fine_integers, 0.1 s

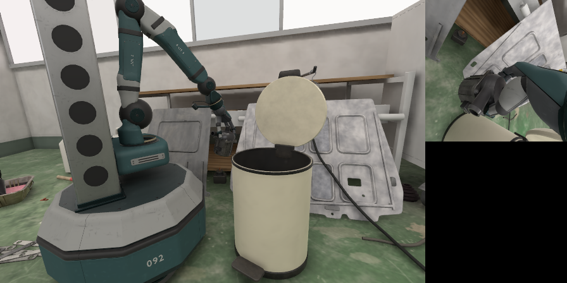R 418 -55 365, -11 -33 -94, 91 34 -23, 74, tips 15 4 125, 22 95 125, 4 91 125. Camera -90 -776 555, 50 83 -23, 85 -53 -6
41803,-5508,36453,16774,24908,-5236,7368,1483,415,12458,2217,9489,12538,404,9076,12525

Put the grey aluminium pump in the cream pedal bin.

39133,-10292,38804,18889,24468,-6000,5873,1677,4162,11877,2002,6745,12444,411,7938,12425
